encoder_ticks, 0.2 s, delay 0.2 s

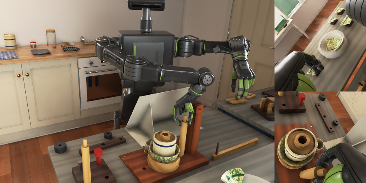R joints 85 -16 -94 65 -88 110 26, 402 111 963, 21 14 -97, -51 -83 -23, 22, tips 15 28 124, 23 65 125, 6 65 125, -10 43 56, -22 42 51. L joints 92 87 -77 127 79 -71 34, 410 336 1098, 0 0 -100, -99 14 0, 54, tips 15 -12 124, 24 -81 126, 6 -82 125, -10 -40 66, -22 -39 60. Torso joints 467. Base. Camera 1284 -286 1483, -91 18 -37, 19 98 3
3018,1863,978,2791,1046,3294,2349,22,15,28,124,23,65,125,6,65,125,-10,43,56,-22,42,51,3098,3035,1172,3493,2944,1241,2440,54,15,-12,124,24,-81,126,6,-82,125,-10,-40,66,-22,-39,60,467,0,0,2048

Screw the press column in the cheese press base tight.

3050,1890,941,2893,980,3261,2100,31,15,24,125,23,70,125,6,70,125,-10,42,56,-21,42,51,3097,3035,1171,3490,2944,1242,2439,54,15,-12,124,23,-82,126,6,-82,125,-10,-40,66,-21,-39,60,467,0,0,2048
